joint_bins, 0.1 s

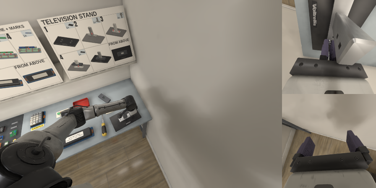R joints -51 -8 20 119 55 -28 127, 171 -310 69, 77 2 -63, -1 -100 -5, 94. L joints 19 40 -40 87 43 -79 8, 447 337 50, 0 0 -100, 33 94 0, 8. Torso joints 525. Base. Head 40 56. Camera 215 46 863, 43 36 -83, 64 -77 0

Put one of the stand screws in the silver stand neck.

128 128 128 128 128 128 128 255 128 128 128 126 128 129 126 0 128 128 128 128 128 128
